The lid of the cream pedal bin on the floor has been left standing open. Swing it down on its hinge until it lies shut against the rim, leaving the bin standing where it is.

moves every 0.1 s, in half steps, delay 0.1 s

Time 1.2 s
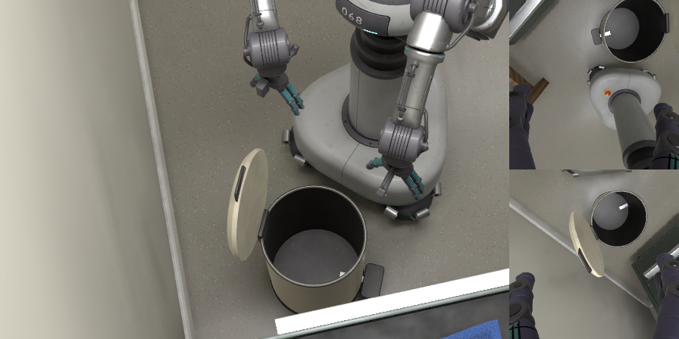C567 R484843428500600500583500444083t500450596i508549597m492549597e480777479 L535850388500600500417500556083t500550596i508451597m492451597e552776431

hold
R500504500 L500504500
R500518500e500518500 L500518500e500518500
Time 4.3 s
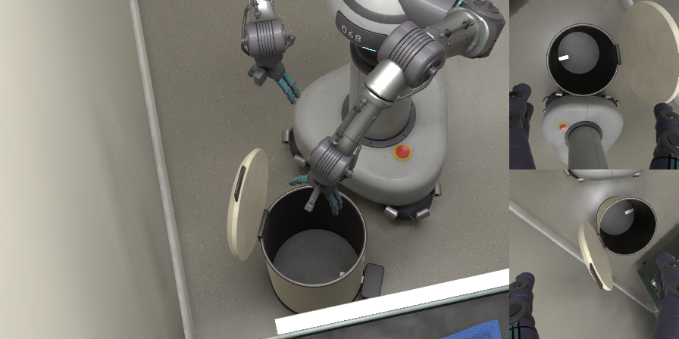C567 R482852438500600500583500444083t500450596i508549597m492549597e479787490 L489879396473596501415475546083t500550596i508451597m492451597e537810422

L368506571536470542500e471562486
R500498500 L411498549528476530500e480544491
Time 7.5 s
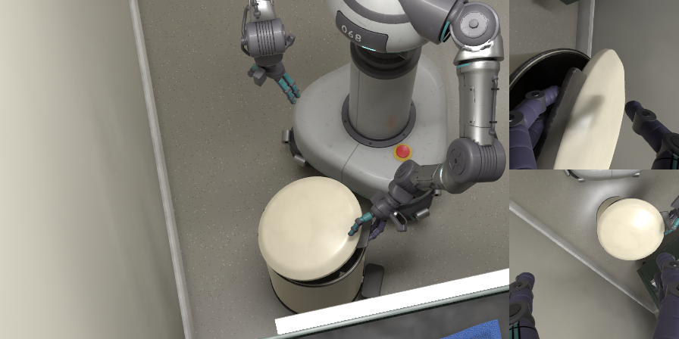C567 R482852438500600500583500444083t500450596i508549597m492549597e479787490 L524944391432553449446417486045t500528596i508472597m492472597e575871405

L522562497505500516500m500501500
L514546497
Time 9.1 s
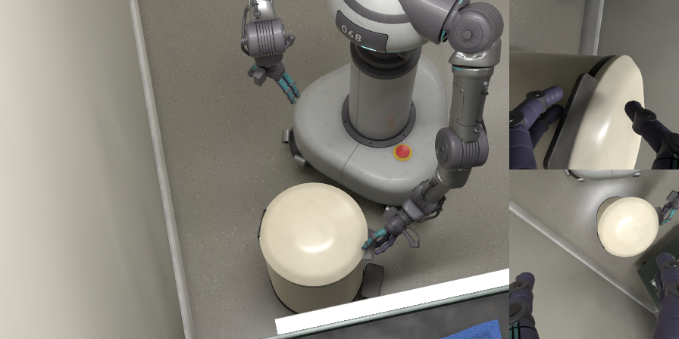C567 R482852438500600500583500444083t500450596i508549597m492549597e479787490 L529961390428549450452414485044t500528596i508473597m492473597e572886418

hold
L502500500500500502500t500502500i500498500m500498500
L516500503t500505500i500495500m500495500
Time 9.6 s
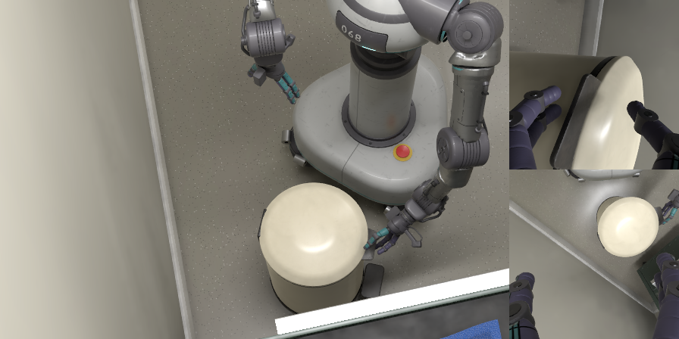C567 R482852438500600500583500444083t500450596i508549597m492549597e479787490 L533961391428548450452413485052t500532596i508469597m492469597e574886417

L555484513t500511500i500489500m500488500
L559462513t500512500i500489500m500488500
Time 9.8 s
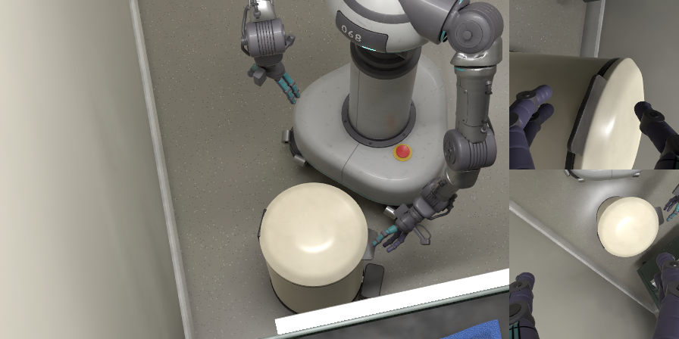C567 R482852438500600500583500444083t500450596i508549597m492549597e479787490 L538960393428548451452413485066t500539596i508462597m492462597e578884415

L557440511t500511500i500489500m500489500
L546420508
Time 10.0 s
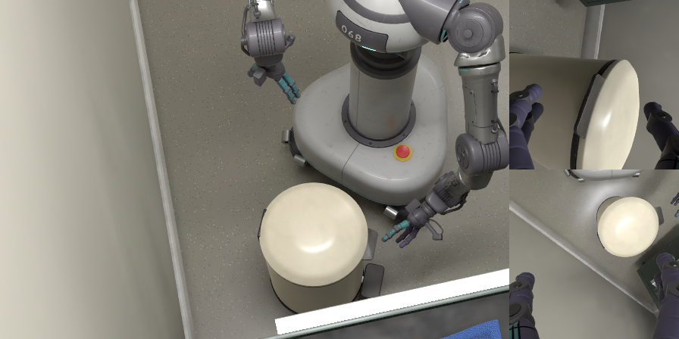C567 R482852438500600500583500444083t500450596i508549597m492549597e479787490 L545954394428548450452413485081t500546596i508454597m492454597e584878411

L532410508
L520420507
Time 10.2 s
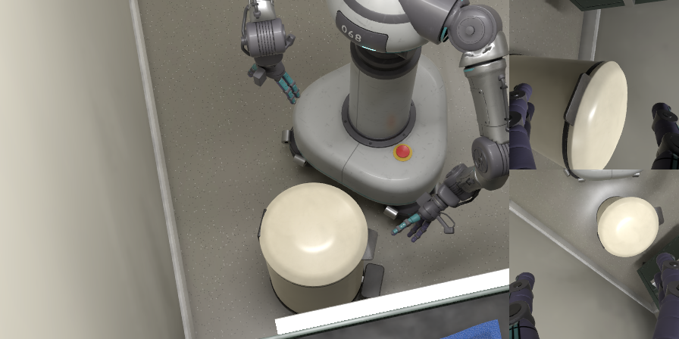C567 R482852438500600500583500444083t500450596i508549597m492549597e479787490 L548944394428548450452413485083t500549596i508450597m492451597e590870406

L510438505
L504466502
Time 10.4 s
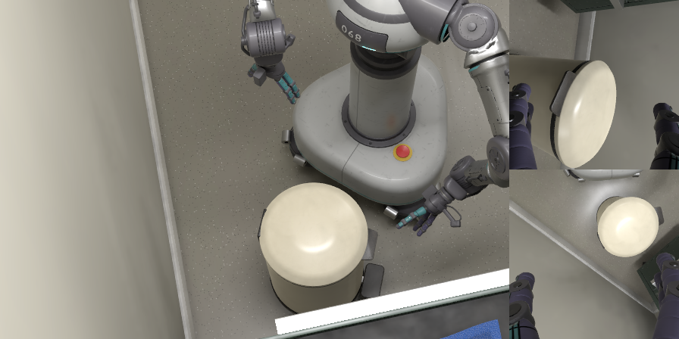C567 R482852438500600500583500444083t500450596i508549597m492549597e479787490 L550938395428548450452413485083t500550596i508450597m492451597e595864405

L500488502
hold
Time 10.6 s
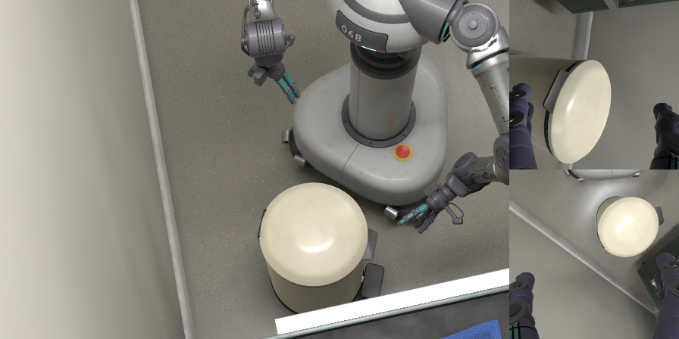C567 R482852438500600500583500444083t500450596i508549597m492549597e479787490 L550936395428548450452413485083t500550596i508451597m492451597e595863405

L500500500
hold
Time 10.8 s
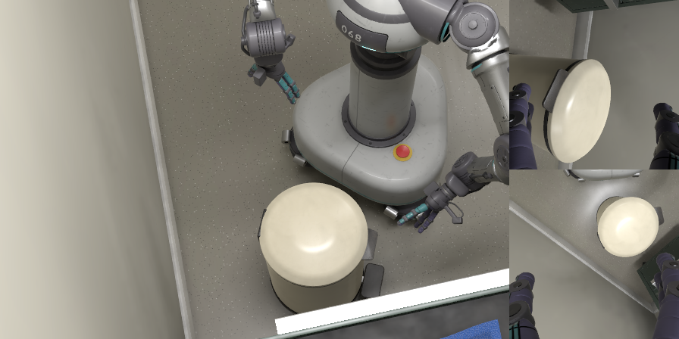C567 R482852438500600500583500444083t500450596i508549597m492549597e479787490 L550936395428548450453413485083t500550596i508451597m492451597e595863405

hold
hold
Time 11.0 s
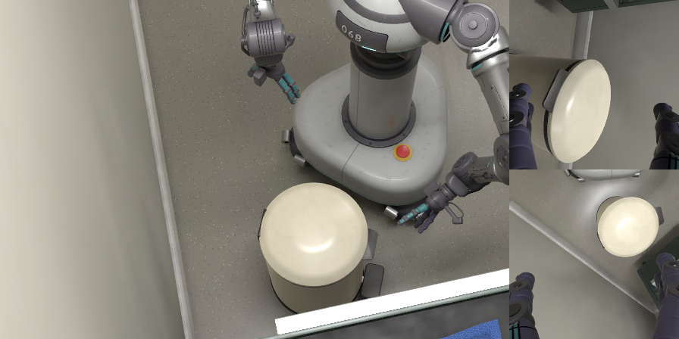C567 R482852438500600500583500444083t500450596i508549597m492549597e479787490 L550936395428548450453413485083t500550596i508451597m492451597e595863405

hold
hold
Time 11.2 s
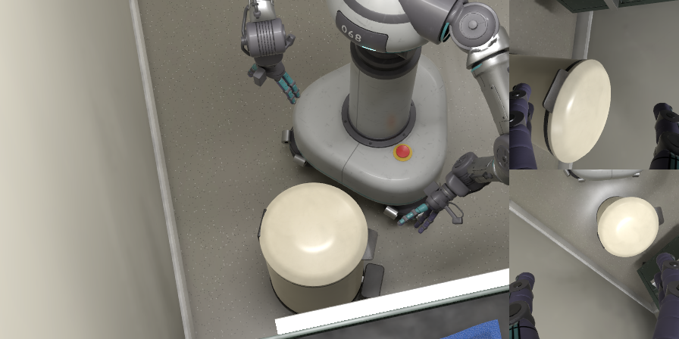C567 R482852438500600500583500444083t500450596i508549597m492549597e479787490 L550936395428548450453413485083t500550596i508451597m492451597e595863405

hold
hold
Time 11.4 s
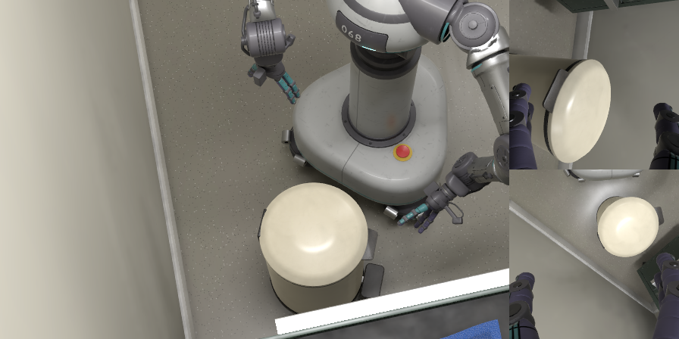C567 R482852438500600500583500444083t500450596i508549597m492549597e479787490 L550936395428548450453413485083t500550596i508451597m492451597e595863405

done
